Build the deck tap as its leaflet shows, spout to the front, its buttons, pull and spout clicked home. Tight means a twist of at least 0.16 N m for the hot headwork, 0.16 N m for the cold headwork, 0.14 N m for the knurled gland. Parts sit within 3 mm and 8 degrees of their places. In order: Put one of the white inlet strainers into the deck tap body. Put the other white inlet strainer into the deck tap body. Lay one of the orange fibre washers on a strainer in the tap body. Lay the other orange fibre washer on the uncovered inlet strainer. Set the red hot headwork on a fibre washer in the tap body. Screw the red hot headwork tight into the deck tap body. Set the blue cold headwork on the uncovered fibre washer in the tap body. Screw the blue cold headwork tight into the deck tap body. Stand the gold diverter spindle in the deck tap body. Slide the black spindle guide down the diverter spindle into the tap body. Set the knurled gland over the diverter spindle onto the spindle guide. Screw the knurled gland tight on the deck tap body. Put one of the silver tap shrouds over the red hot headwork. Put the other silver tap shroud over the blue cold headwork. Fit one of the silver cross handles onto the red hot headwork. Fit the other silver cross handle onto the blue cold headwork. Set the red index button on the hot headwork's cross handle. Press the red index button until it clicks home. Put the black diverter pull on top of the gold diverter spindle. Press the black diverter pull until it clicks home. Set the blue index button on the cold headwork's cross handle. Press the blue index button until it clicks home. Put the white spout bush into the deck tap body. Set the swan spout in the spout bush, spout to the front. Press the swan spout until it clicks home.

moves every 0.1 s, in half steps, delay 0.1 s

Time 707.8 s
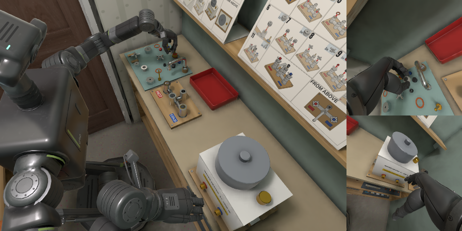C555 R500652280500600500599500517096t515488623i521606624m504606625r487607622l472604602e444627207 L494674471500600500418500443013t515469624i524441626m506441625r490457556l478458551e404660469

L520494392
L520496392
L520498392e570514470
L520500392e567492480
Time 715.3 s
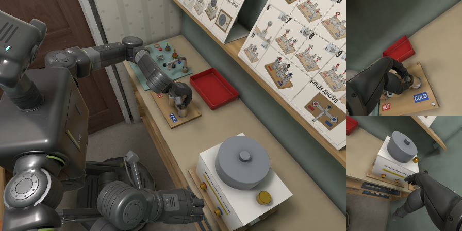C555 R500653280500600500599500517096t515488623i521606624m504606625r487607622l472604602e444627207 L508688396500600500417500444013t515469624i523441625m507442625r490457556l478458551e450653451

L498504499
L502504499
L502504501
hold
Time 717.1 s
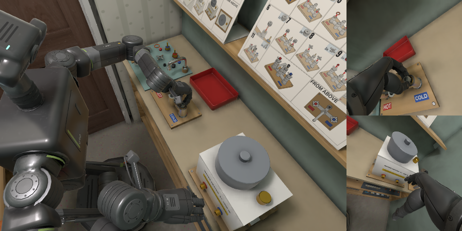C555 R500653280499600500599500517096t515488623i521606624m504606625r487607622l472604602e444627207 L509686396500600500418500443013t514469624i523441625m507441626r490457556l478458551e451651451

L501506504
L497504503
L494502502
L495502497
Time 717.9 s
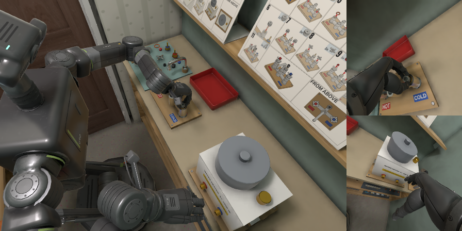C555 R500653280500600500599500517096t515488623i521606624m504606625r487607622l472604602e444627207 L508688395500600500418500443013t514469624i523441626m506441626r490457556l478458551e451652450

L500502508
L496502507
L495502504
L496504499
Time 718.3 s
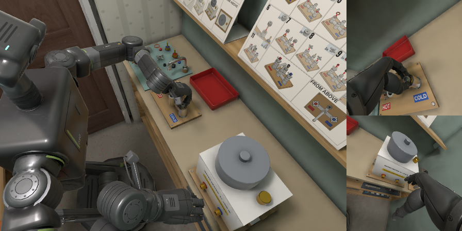C555 R500653280500600500599500517096t515488623i521606624m504606625r487607622l472604602e444627207 L508688395500600500417500444013t514469624i523441626m506441625r490457556l478458551e450652451

L497504497
L499504498
L502504499
L501504502
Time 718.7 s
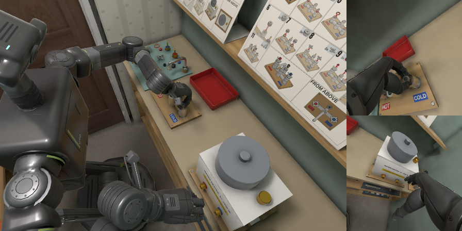C555 R500653280499600500599500517096t515488623i521606624m504606625r487607622l472604602e444627207 L508688395501600500418500443013t514469624i523441626m506441625r490457556l478458551e451652450

L499506502
hold
hold
L499496502
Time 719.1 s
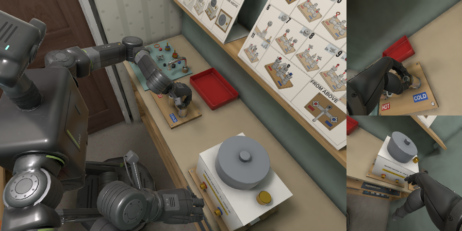C555 R500653280500600500599500517096t515488623i521606624m504606625r487607622l472604602e444627207 L509688395501600500418501443013t514469624i523441626m506441625r490457556l478458551e450652450

L499488502
L499488502
hold
hold
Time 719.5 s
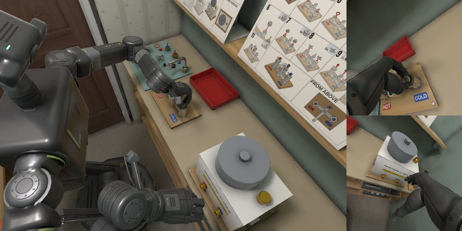C555 R500653280499600500599501517096t515488623i521606624m504606625r487607622l472604602e444627207 L508687395500600500418500443013t514469624i523441626m506441625r490457556l478458551e451652450

hold
L499498498
L501498496
L501500496
L500502500
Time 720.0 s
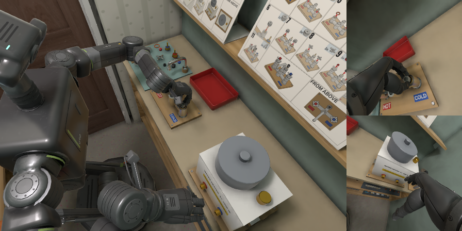C555 R500653280500600500599500517096t515488623i521606624m504606625r487607622l472604602e444627207 L509686395500600500418500443013t514469624i523441626m506441625r490457556l478458551e451652450

L499506504
L500506506
L497504505
L494500502
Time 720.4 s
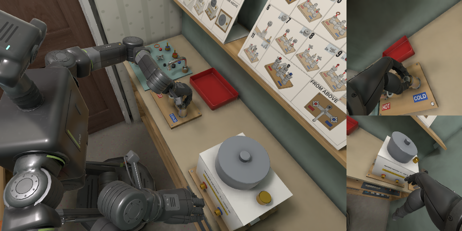C555 R500653280499600500599500517096t515488623i521606624m504606625r487607622l472604602e444627207 L509688395500600500418500443013t514469624i523441626m506441625r490457556l478458551e451652450

L495500497
L498500494
L503500495
L504500499
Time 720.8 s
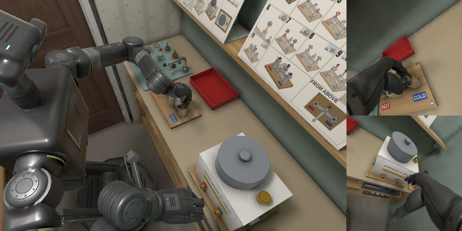C555 R500653280499600500599500517096t515488623i521606624m504606625r487607622l472604602e444627207 L508688394500600500418500443013t514469624i523441626m506441626r490457556l478458551e451653450

L503500503
L500500506t503488497i499506498
L496500507
L493500504
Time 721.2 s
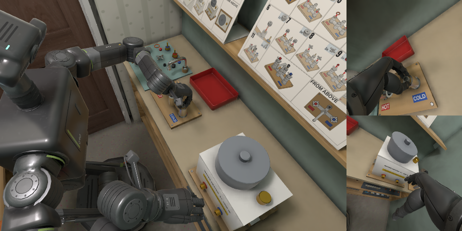C555 R500653280500600500599500517096t515488623i521606624m504606625r487607622l472604602e444627207 L509688395500600500417500444013t514469624i523441626m506441626r490457556l478458551e451653450

L493500498
L498500494
L503500495
L504500499
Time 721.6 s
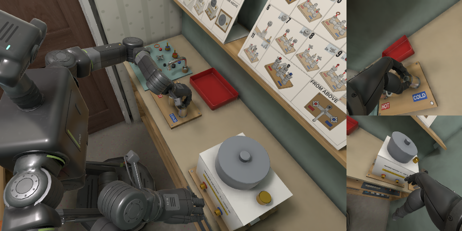C555 R500653280499600500599500517096t515488623i521606624m504606625r487607622l472604602e444627207 L508688395500600500418500443013t515468624i524440626m506441626r490457556l478458551e451653450

L502500501
L499500502
hold
hold
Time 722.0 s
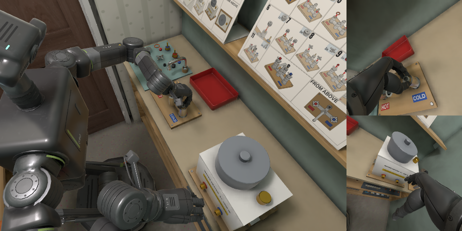C555 R500653280500600500599500517096t515488623i521606624m504606625r487607622l472604602e444627207 L509688395500600500418500443013t515468624i524441626m506441625r490457556l478458551e451653450

hold
hold
L499492502
L498484501e505486503
L498484501
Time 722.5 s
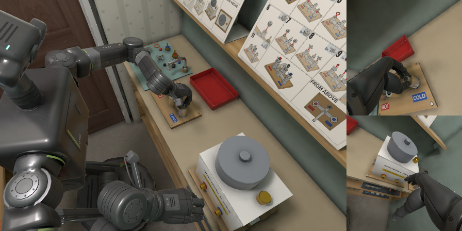C555 R500653280499600500599500517096t515488623i521606624m504606625r487607622l472604602e444627207 L509688395500600500418500443013t515468624i524441626m506441625r490457556l478458551e451653450

hold
hold
hold
L499500502
L499504504
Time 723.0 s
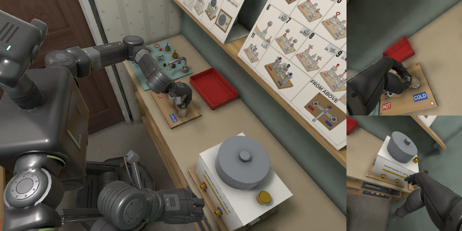C555 R500653280499600500599500517096t515488623i521606624m504606625r487607622l472604602e444627207 L509686394500600500418500443013t515468624i524441626m506441625r490457556l478458551e452651450

L499506504
L499506504
hold
L496500501
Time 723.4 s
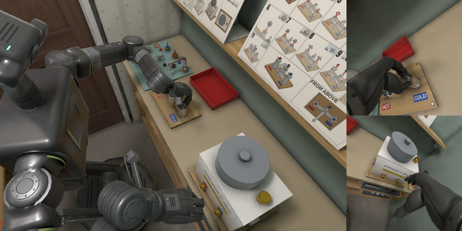C555 R500653280499600500599500517096t515488623i521606624m504606625r487607622l472604602e444627207 L509688395500600500417500443013t515468624i524441626m506441625r490457556l478458551e451652450

L496500499
L498500499
L501500498
L504500501
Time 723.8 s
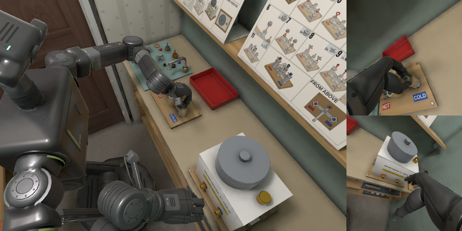C555 R500653280499600500599500517096t515488623i521606624m504606625r487607622l472604602e444627207 L508688395500600500418500443013t515468624i524441626m506441625r490457556l478458551e451652450

L503500503t501488497m500505499
L500500506
L495500506
L494500502
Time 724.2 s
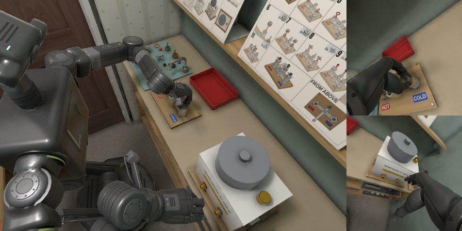C555 R500653280500600500599500517096t515488623i521606624m504606625r487607622l472604602e444627207 L509688395500600500418500443013t514469624i524441626m506441626r490457556l478458551e451652450

L496500499
L499500496
L501500498
L502502501
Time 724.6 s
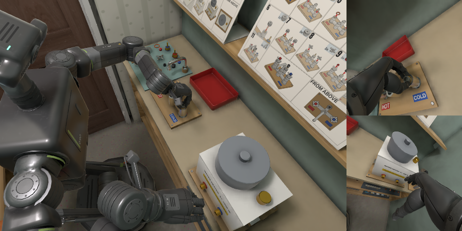C555 R500653280499600500599500517096t515488623i521606624m504606625r487607622l472604602e444627207 L508688395500600500418500443013t514468624i524441626m506441626r490457556l478458551e451652450

hold
L499502502
hold
hold
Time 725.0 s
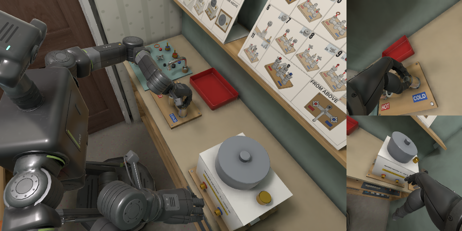C555 R500653280500600500599500517096t515488623i521606624m504606625r487607622l472604602e444627207 L509688395500600500418500443013t514469624i524441626m506441626r490457556l478458551e451652450

Lt501494498i500503499m500503499
Lt500499500i500500501m500501500
L499502502500502500500t500501500i500499500m500499500
Lt500501500i500498500m500498500
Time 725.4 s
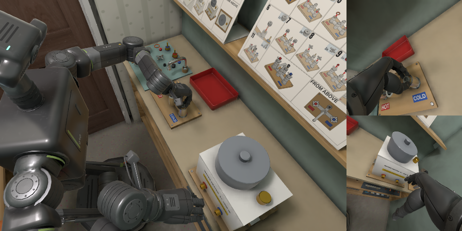C555 R500653280499600500599500517096t515488623i521606624m504606625r487607622l472604602e444627207 L509688395500600500417500444015t514471625i524440626m506441626r490457556l478458551e451652450

Lt500501499i500497499m500497500
Lt500502500i500497500m500496501
Lt500505500i500494500m500490501r500501504l500502503
Lt501504500m500489500
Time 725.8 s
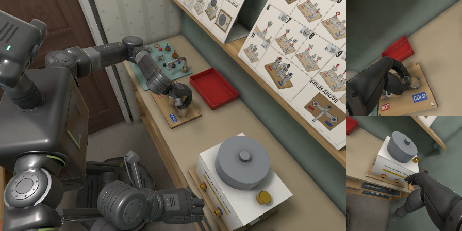C555 R500653280499600500599500517096t515488623i521606624m504606625r487607622l472604602e444627207 L509689395500600500417500444019t514472624i524437626m506440625r490457556l478458551e451652450

Lt501501500r500503504l501502506
Lt500498500m500500499r500501505l501500504
Lt500498500r500501505l501500502
Lm500503500r500500504l500500502
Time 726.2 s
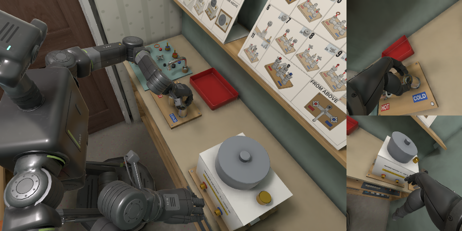C555 R500653280499600500599500517096t515488623i521606624m504606625r487607622l472604602e444627207 L509689395500600500417500444027t515474625i524433626m506432625r490460563l479460557e451652450

hold
L498494501r500500502l500500502
L498486501r500500501
L498480501
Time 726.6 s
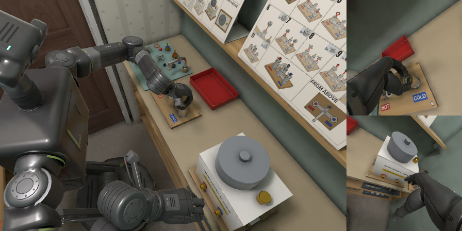C555 R500653280499600500599500517096t515488623i521606624m504606625r487607622l472604602e444627207 L509688395500600500417500444026t515474624i524433626m506433625r490460566l478460559e451652450

L499482502l501501501
L499488502
hold
L498496501
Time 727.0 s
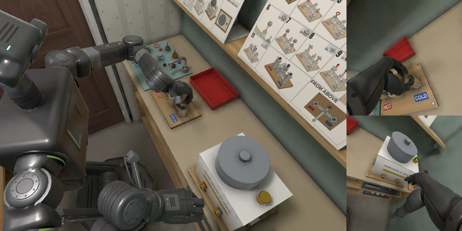C555 R500653280499600500599500517096t515488623i521606624m504606625r487607622l472604602e444627207 L509685395500600500417500444026t515474624i524433626m506433625r490460566l479461560e451651450

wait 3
Lt500504501i499495501m500504498
Lt500515502i498482502m499516486
Lt500529501i495472501m499521470
Lt500532498i495469497m500517459
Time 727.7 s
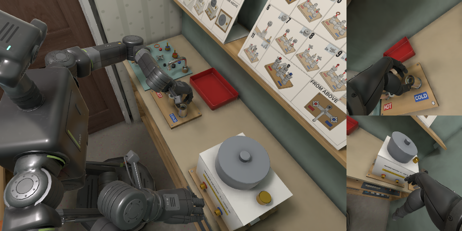C555 R500653280499600500599500517096t515488623i521606624m504606625r487607622l472604602e444627207 L509685395500600500417500444031t515479626i523425627m506440620r490460566l479461560e451651450

Lt500523496i494480495m501507467
Li496491497m501502484
Lm501500494
Lm500500497
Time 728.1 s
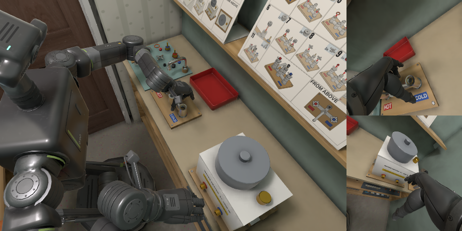C555 R500653280499600500599500517096t515488623i521606624m504606625r487607622l472604602e444627207 L509685395500600500417500444069t515511623i516397625m506457577r490460566l479461560e451651450

L499496502t500493501i499503501
L496482507t500487501i499509501
L493466519t501486500i500512501
L482454543500502500500t500487494i500512498
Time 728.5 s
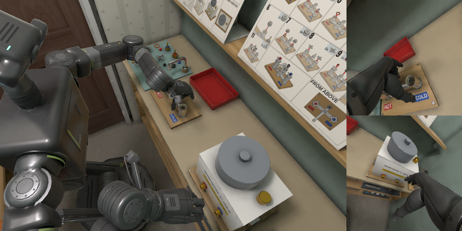C555 R500653280499600500599500517096t515488623i521606624m504606625r487607622l472604602e444627207 L508683396500600500417500444057t515502624i515402625m506457574r490460566l479461560e451650451

L470452567t500487487i500512490
L462460589500504500500t501489485i501513483e426466566
L461470598500504500500t501494496i500504497
L457482601500504500500t499496499i500505496m500500497r500500498l500500498
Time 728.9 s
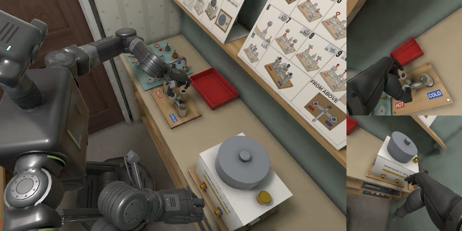C555 R500653280499600500599501517096t515488623i521606624m504606625r487607622l472604602e444628207 L502675410500600500416500446032t516486611i516420612m506457574r490460566l479461560e437644463

L457490601500504500500t500499496i501502494m500499500r500499500l500499500
L457498601500506500500t499500497i500501497r500499500
L457502601500506500500t500497498i500501501m500500499r500500498l500500499
L457508601500506500500t500501500i500499500m500500501r500501500l500501500
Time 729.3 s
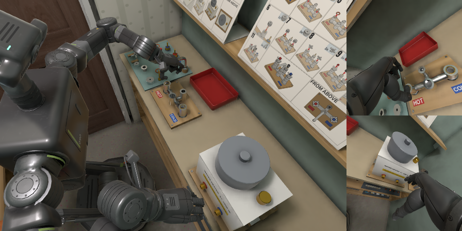C555 R500653280499600500599500517096t515488623i521606624m504606625r487607622l472604602e444628207 L495673427500600500414500448030t516484608i516422610m506456574r490459566l479460559e420640471

L459514600t500499499i500502497m500501500
L461522599500504500500t501497499i501504497m500500497r500499498l500500498
L461528598500504500500t500501499i500500498m500500501r500499501l500500501
L461538593500504500500t500500499i500500498m500500501r500500501l500500501
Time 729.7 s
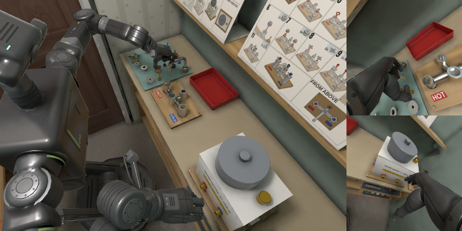C555 R500652280500600500599500517096t515488623i521606624m504606625r487607622l472604602e444628207 L486676448500600500413500452027t516482608i516424609m506457573r490460565l479461559e396633476

L463546591500504500500t500503499i500497499m500500502
L466560581500504500500
L473568571t500501500
L482570549500502500500
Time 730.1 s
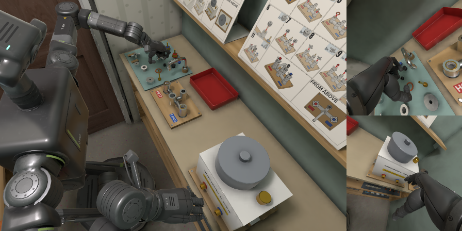C555 R500652280500600500599500517096t515488623i521606624m504606625r487607622l472604602e444628207 L478686466500600500411500454029t516484607i516422607m506457574r490460566l478461559e381625474

L489566533
L494552516
L497538505
L500520500
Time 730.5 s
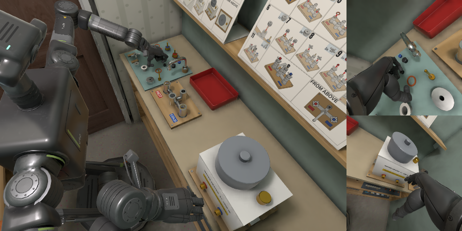C555 R500652280500600500599500517096t515488623i521606624m504606625r487607622l472604602e444628207 L475699474500600500411500455030t516484607i516422607m506457574r490460566l478461559e380624474

hold
hold
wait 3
L504498499
hold
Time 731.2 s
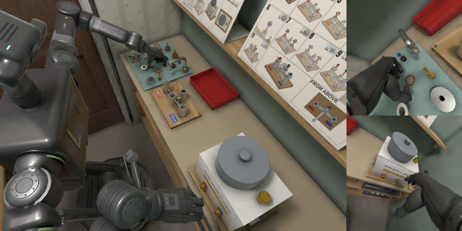C555 R500652280500600500599500517096t515488623i521606624m504606625r487607622l472604602e444628207 L475702474500600500411500455030t516484607i516422607m506457574r490460566l478461559e380625474

hold
hold
L501514498
L501528498
L502536499
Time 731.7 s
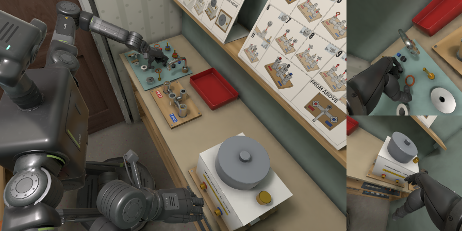C555 R500652280500600500599500517096t515488623i521606624m504606625r487607622l472604602e444628207 L476703474500600500411500455030t516484607i516422607m506457574r490460566l478461559e381625474

L502534499t500498499i500503500
L500526500t500496499i500505500
L500516500t501494499
L502508499i501505500
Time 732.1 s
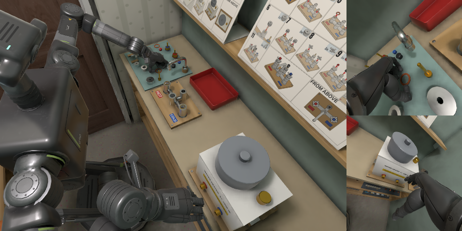C555 R500652280500600500599500517096t515488623i521606624m504606625r487607622l472604602e444628207 L476709474500600500411500455026t516482606i516425607m506457574r490460566l478461559e383627475

Lt501497500i501505500
Li500505500
Li500505500
Lt499501500i500501500
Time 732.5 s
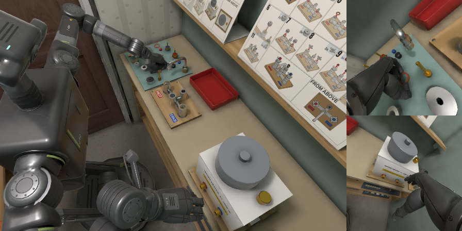C555 R500652280500600500599500517096t515488623i521606624m504606625r487607622l472604602e444628207 L476711474500600500411500455020t517478606i517431608m506457574r490460566l478461559e384628475

Lt500498499i501502499m500500497r500500498l501499498
Lr500500497
Lt500496499i500505499m500500497r500500497l501500497
Li500505499m500500497r500500497l500500498
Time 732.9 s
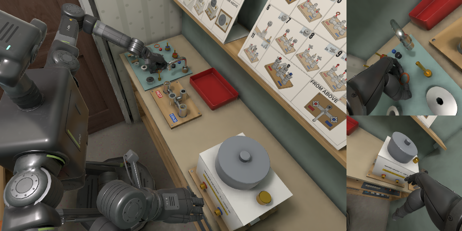C555 R500652280500600500599500517096t515488623i521606624m504606625r487607622l472604602e444628207 L476711474500600500411500455019t517478606i518431607m506457572r490460564l479460558e384628475

Lm500500497r500500497l500500498
L500500500m500500497r500500497l500500498
hold
Lm500500497r500499498l500499498
